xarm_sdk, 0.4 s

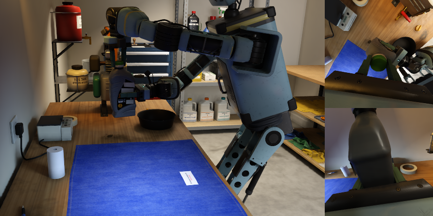R 574 73 970, 94 34 -1, 34 -94 3, 55. L 584 76 1106, -2 -2 -100, -81 -59 3, 41. Base. Camera 413 1581 1353, -2 -96 -29, -100 1 2
right.set_servo_cartesian([573.8, 73.1, 970.1, 111.3, -88.2, 88.5])
right.set_gripper_position(429)
left.set_servo_cartesian([584.2, 76.2, 1106.3, 178.2, -0.4, -54.1])
left.set_gripper_position(320)
base.move(0.0, 0.0, 0.0)

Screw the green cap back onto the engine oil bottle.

right.set_servo_cartesian([575.2, 71.2, 970.6, 120.5, -88.2, 78.9])
right.set_gripper_position(386)
left.set_servo_cartesian([583.4, 78.7, 1105.4, 178.7, -0.6, -102.0])
left.set_gripper_position(244)
base.move(0.1, -0.1, 0.0)
